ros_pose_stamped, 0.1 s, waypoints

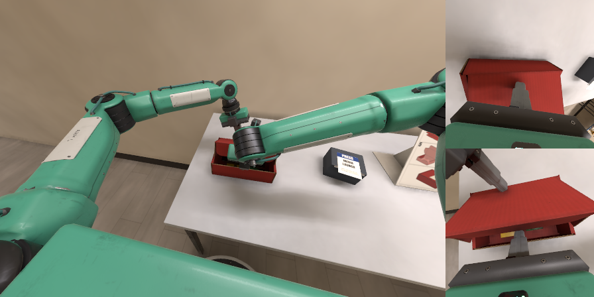R 501 13 107, 49 2 -87, 3 -100 -1, 0. L 625 41 109, -16 -38 -91, 1 -93 38, 0. Base. Camera 133 18 541, 68 15 -72, 21 -98 0
right_pose: {position: {x: 0.5011, y: 0.0134, z: 0.1071}, orientation: {x: -0.967, y: -0.014, z: -0.256, w: 0.007}}
right_gripper: {position: 0.0000}
left_pose: {position: {x: 0.6255, y: 0.0409, z: 0.1091}, orientation: {x: 0.978, y: -0.009, z: -0.081, w: 0.193}}
left_gripper: {position: 0.0000}
base: {forward: 0.0000, left: 0.0000, turn_left: 0.000}

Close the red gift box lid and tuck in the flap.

right_pose: {position: {x: 0.5000, y: 0.0133, z: 0.0957}, orientation: {x: -0.967, y: -0.011, z: -0.253, w: 0.010}}
left_pose: {position: {x: 0.6238, y: 0.0411, z: 0.1007}, orientation: {x: 0.978, y: -0.009, z: -0.079, w: 0.192}}
left_gripper: {position: 0.0002}
base: {forward: 0.0000, left: 0.0001, turn_left: -0.001}
